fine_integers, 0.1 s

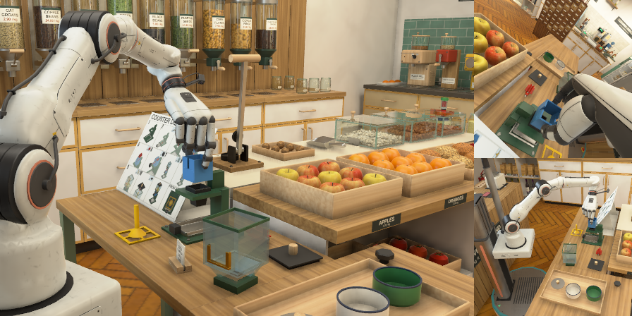R 677 142 207, 0 -1 -100, -30 -96 1, 34, tips 22 27 177, 21 102 178, 9 64 89, -14 61 79, -31 60 72. Base. Camera -333 -707 515, 79 57 -23, 58 -81 1
67689,14195,20715,30980,-4682,-7,3416,2156,2748,17667,2110,10171,17819,935,6417,8911,-1431,6100,7926,-3126,5950,7189,0,0,0

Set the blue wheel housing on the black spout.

67915,14333,20488,31050,-4761,6,1909,2346,5383,17151,2445,7566,17206,940,6347,8896,-1453,6142,7895,-3043,5899,7227,11,14,0
